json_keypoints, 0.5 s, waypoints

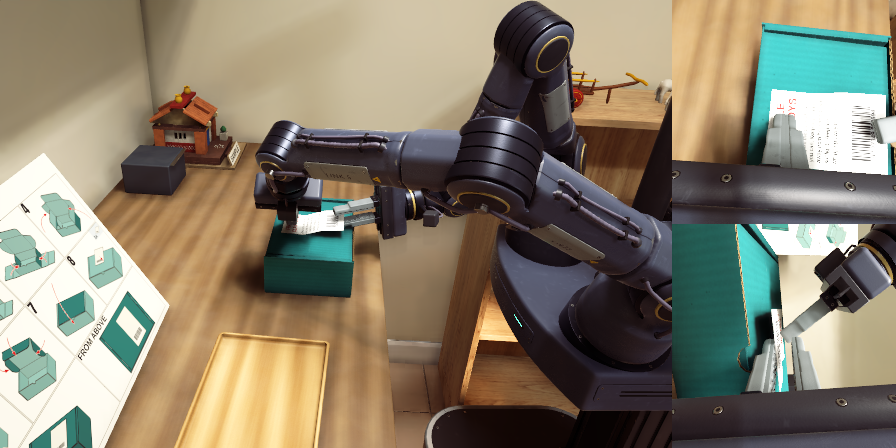R 498 -72 926, 97 19 -14, 14 -1 99, 14. L 588 -73 921, -4 -58 -81, -100 7 0, 0. Base. Camera 567 791 1393, -6 -87 -49, -100 4 5
{"right": {"points": [381.3, -95.2, 943.1, 495.4, -72.3, 909.2, 500.4, -72.4, 943.0]}, "left": {"points": [592.7, -3.6, 1018.6, 578.3, -72.7, 920.9, 598.3, -74.0, 921.0]}, "base": [0.0, 0.0, 0.000]}

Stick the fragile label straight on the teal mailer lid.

{"right": {"points": [381.8, -95.6, 943.0, 495.9, -72.3, 909.3, 500.8, -72.5, 943.1]}, "left": {"points": [592.9, -4.5, 1013.5, 577.9, -72.7, 915.4, 598.5, -74.1, 915.4]}, "base": [0.1, 0.1, 0.000]}
